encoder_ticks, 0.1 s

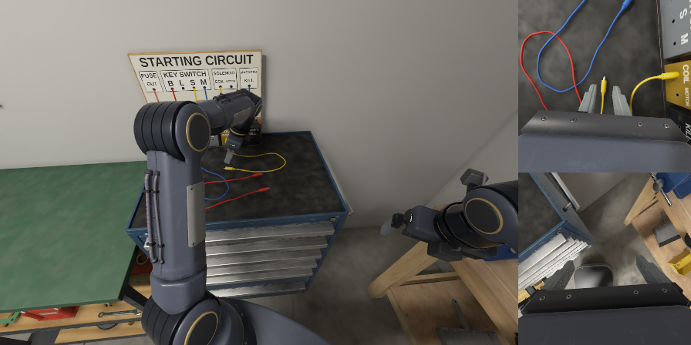R joints -8 -6 17 114 -27 63 31, 375 -176 148, 34 0 -94, 0 -100 0, 110. L joints -6 33 -18 73 -31 78 108, 517 379 65, -11 33 -94, 95 31 0, 28. Torso joints 503. Base. Head 25 45. Camera 46 35 560, 64 30 -71, 43 -90 0
1962,1981,2239,3342,1738,2769,2403,110,1974,2423,1847,2877,1697,2936,3275,28,503,0,0,2048,2336,2560

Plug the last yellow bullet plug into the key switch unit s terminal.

1963,1982,2239,3342,1737,2768,2403,110,1981,2433,1845,2896,1697,2908,3284,28,503,0,0,2048,2336,2560
